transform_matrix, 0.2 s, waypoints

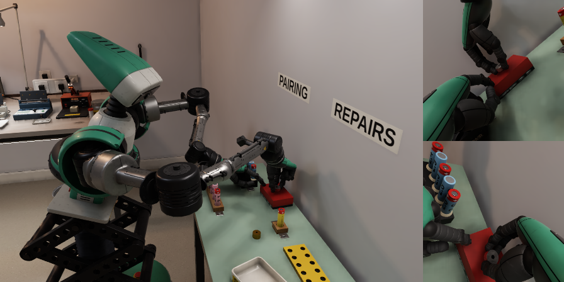R 625 -92 850, -1 -3 -100, 66 75 -2, 16, tips 17 32 124, 24 61 125, 6 63 125, -9 40 59, -21 40 53. L 534 -43 815, 41 -3 -91, -91 3 -41, 0, tips 33 -78 95, 29 -110 121, 5 -40 64, -10 -38 59, -22 -38 54. Base. Camera 368 -998 1402, 5 92 -39, 100 -5 -1
right matrix: -0.748 0.664 -0.006 0.625 0.664 0.747 -0.028 -0.092 -0.014 -0.025 -1.000 0.850; gripper: 0.016; thumb: 0.017 0.032 0.124; index: 0.024 0.061 0.125; middle: 0.006 0.063 0.125; ring: -0.009 0.040 0.059; little: -0.021 0.040 0.053
left matrix: -0.042 -0.913 0.405 0.534 -0.999 0.033 -0.030 -0.043 0.014 -0.406 -0.914 0.815; gripper: 0.000; thumb: 0.033 -0.078 0.095; index: 0.029 -0.110 0.121; middle: 0.005 -0.040 0.064; ring: -0.010 -0.038 0.059; little: -0.022 -0.038 0.054
base: 0.000 0.000 0.000

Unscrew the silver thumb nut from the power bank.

right matrix: -0.953 0.302 -0.004 0.625 0.302 0.953 -0.013 -0.093 -0.001 -0.014 -1.000 0.849; gripper: 0.001; thumb: 0.014 0.044 0.120; index: 0.023 0.056 0.124; middle: 0.006 0.058 0.123; ring: -0.009 0.041 0.057
left matrix: -0.040 -0.924 0.381 0.533 -0.999 0.035 -0.020 -0.041 0.005 -0.382 -0.924 0.808; index: 0.026 -0.097 0.125; middle: 0.005 -0.041 0.064; ring: -0.010 -0.037 0.059
